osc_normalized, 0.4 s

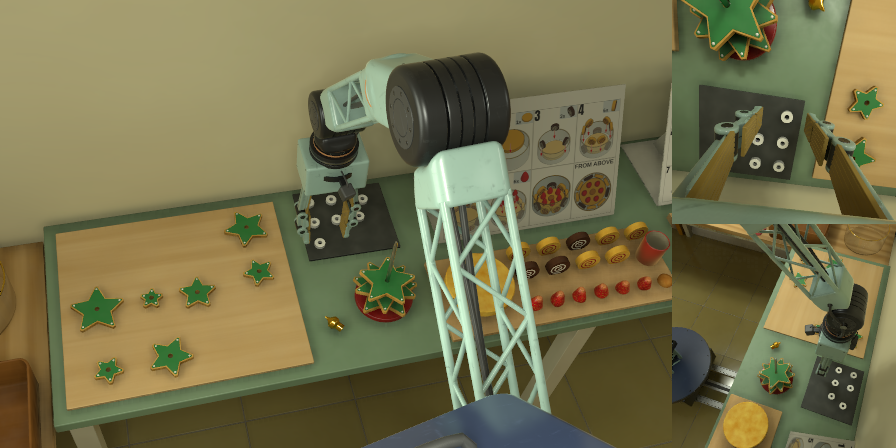R 859 49 73, 0 0 -100, 0 100 0, 70. Base. Camera -92 374 1424, 57 -21 -80, -24 -97 8

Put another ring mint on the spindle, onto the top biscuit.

[0.046, 0.030, -0.121, 0.003, -0.006, 0.000, 0.60, 0.000, 0.000, 0.000]
